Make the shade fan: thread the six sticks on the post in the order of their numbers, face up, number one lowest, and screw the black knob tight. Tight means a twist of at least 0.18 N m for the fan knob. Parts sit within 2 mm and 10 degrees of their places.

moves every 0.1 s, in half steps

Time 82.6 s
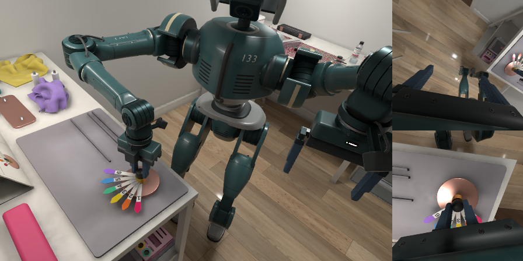C540 R475654375500600500587500451026e425589428 L567589326500600501409500542110e627548370

R500500500500610500500
R500500500500610500500
R500500498500610500500
R500500498500610500500
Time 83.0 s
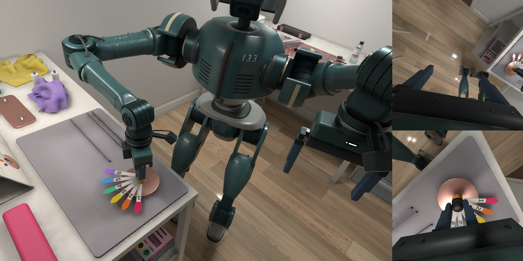C540 R475654375500600500527500404026e425589428 L567589326500600501409500542110e627548370

R500500498500610500500
R500500500500602500510e498498500
R500500500500566500500
hold
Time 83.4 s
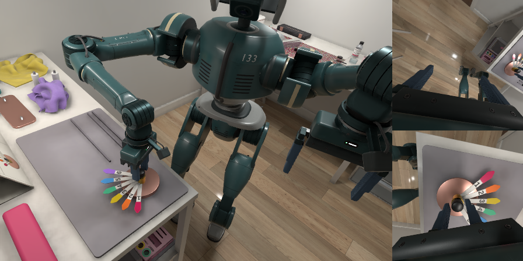C540 R475654374499600500461500408036e425589428 L567589326500600501409500542110e627548370

hold
R500502500500492500500
R500502500500456500500
R500500500500416500500
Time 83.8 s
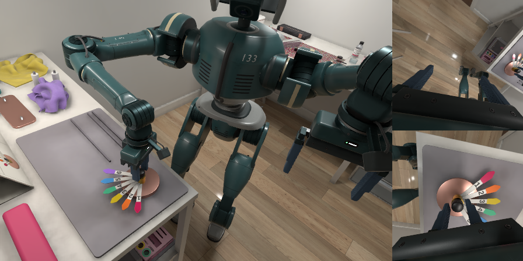C540 R475654374499600500471500404036e425589428 L567589326500600501409500542110e627548370

R500500500500396500500
R500500500500392500500
R500500500500390500500e498496500
R500500500500390500500
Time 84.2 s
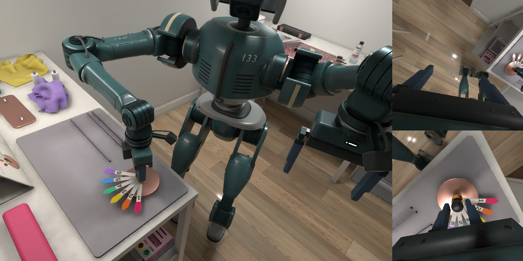C540 R475654374500600500545500411036e425589428 L567589326500600501409500542110e627548370

R500500500500390500500
R500500502500390500500
R500500500500390500500e496496503
R498500500500392500500
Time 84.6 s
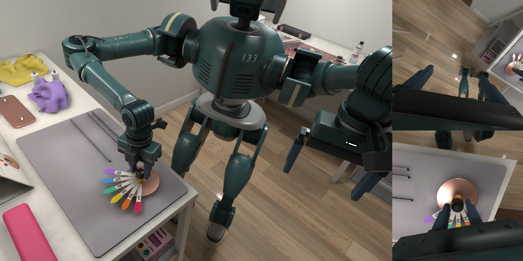C540 R475654375500600500595500469036e425589428 L567589326500600501409500542110e627548370

R498500500500392500500
R500500500500390500500
R500500500500390500500e500494500 Le498500500
R500500500500390500500
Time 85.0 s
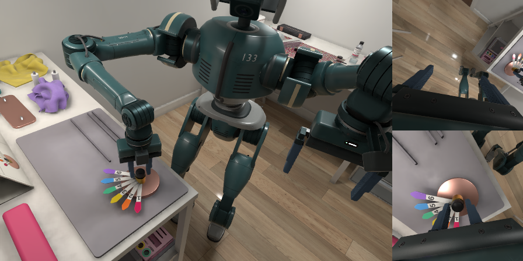C540 R475654375499600500589500545036e425589428 L567589326500600501409500542110e627548370

R500500500500390500500
R500498500500392498500
R500500500500392498500
R498500498500390500500e498494502
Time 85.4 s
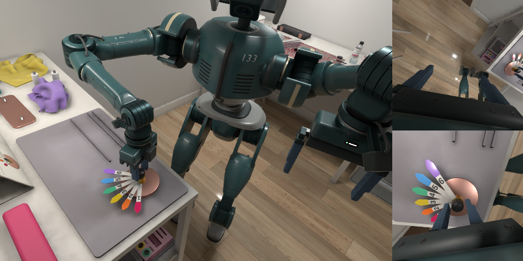C540 R475654375500600500532500595036e425589429 L567589326500600501409500542110e627548370

R500500498498390500500
R500500500498390500500
R500500500500390500500
R500500500500390500500
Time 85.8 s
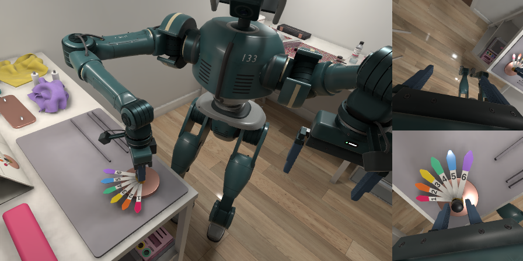C540 R475654375500600500455500589036e425588429 L567589326500600501409500542110e627548370

R502500500500392500500
R500500500500392500500e500494500
R500500500500390500500
R500500498500390500500
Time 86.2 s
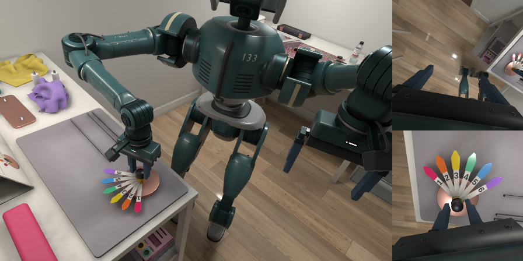C540 R475654374500600500409500541036e425588428 L567589326500600501409500542110e627547370

R500500500500390500500
R500500500498398500500
R500500500498434500500
hold
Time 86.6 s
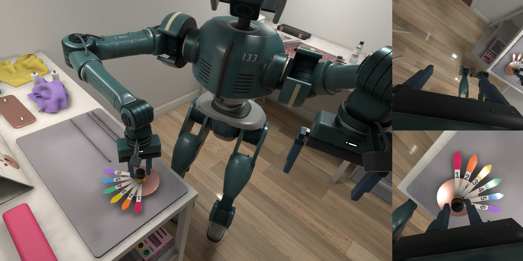C540 R475654374500600500405500468036e425588429 L567589326500600501409500542110e627547370

hold
R500500500500500500464
hold
hold
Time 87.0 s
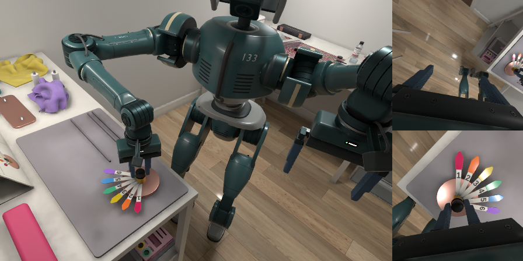C540 R475654374500600500407500464028e425588429 L567589326500600501409500542110e627547370

hold
hold
hold
R500500500502544502500
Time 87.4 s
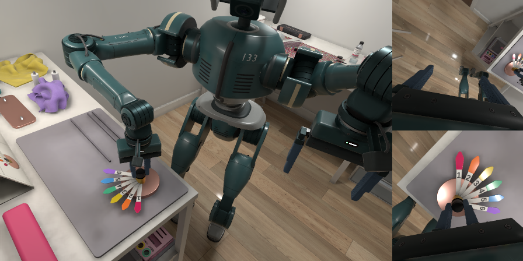C540 R475654374500600500406500466027e425588429 L567589326500600501409500542110e627547370

R498500500502588502500e502494498
R498500500500608500500 Le500506498
R498500500500610500500
R498500500500610500500
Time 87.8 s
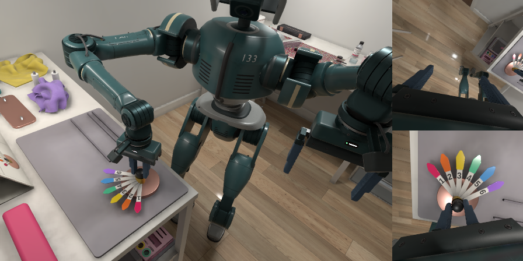C540 R475654374500600500409500541027e425588428 L567589326500600501409500542110e627548370

R500500500500610500500e498494502
R500500500500610500500
R500500500500610500500
R500500500500608500500
